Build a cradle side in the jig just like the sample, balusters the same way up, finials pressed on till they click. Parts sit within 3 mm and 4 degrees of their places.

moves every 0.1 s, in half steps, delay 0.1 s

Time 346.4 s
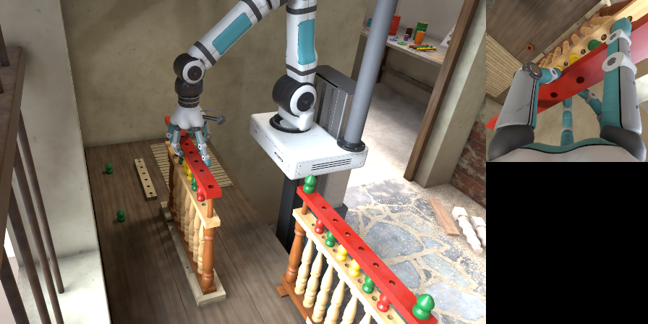C532 R473647506499600499407499462038t500471646i596467642m514522646r485522645l410469644e547528548

R500502504
R500506504
R501508503499500502500
R501508503
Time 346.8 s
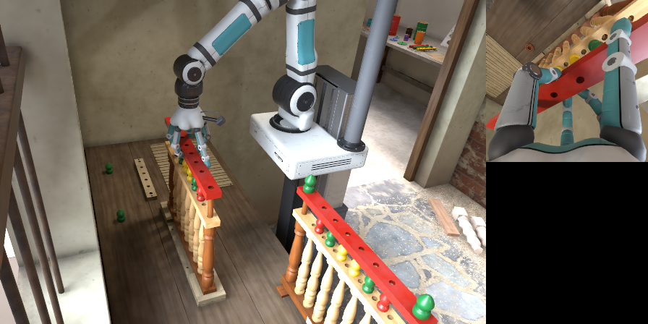C532 R473648506499600499407499462038t500471646i596467642m514522646r485522645l410469644e546528547

R501510503
R501512503
R501510503
R501506503
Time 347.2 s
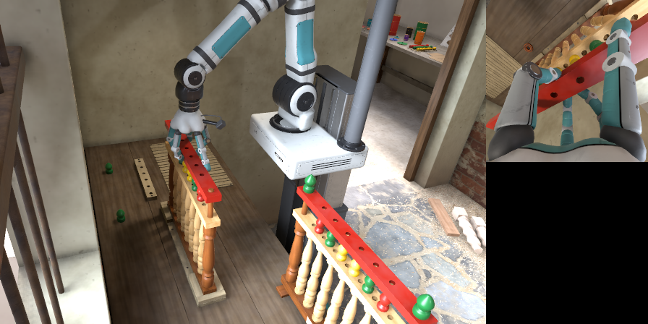C532 R473651506498600499407498462038t500471646i596467642m514522646r485522645l410469644e545528547

hold
hold
R501498503500500500500
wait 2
R501500503t500519490i500501500m500485494r500487495l501501501
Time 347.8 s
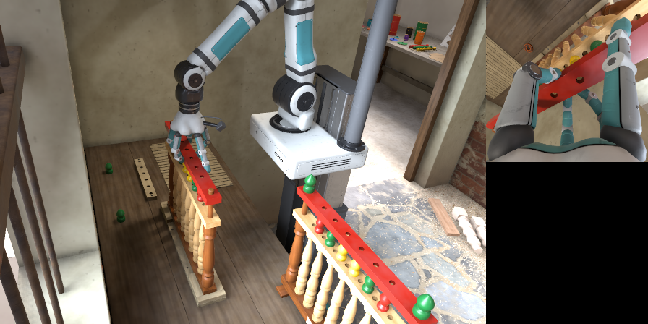C532 R473652506498600499407498462038t500471646i596467642m514522646r485522645l410469644e545528546

Rt500500501i501500500m500499500r500499500l500500501
Rt500499500m501500500r499500500l501500500
Ri501500499m501500500r499500500l500500499
Rt500500499i499501501m502500500r498500500l499500499
Rt500500499i500501500m502500500r498500500
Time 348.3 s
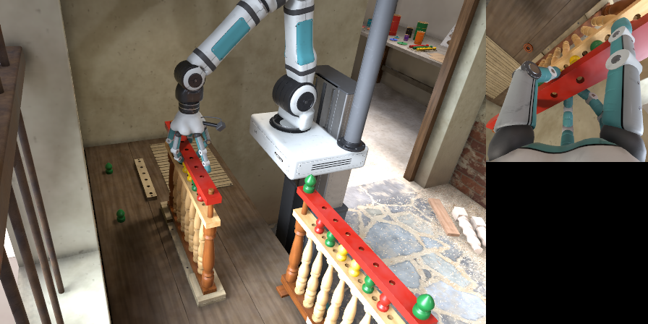C532 R473652506498600499407498462042t500469647i596467642m514524646r485525646l410468644e545528546

Rt500496500i501501500m505504500r495503500l497500499
Rt500491500i508499495m509508500r492507500l489498494
Ri516497488m509508500r492508500l487498492
Rt500497500i513498490m505504500r496505500l487497492
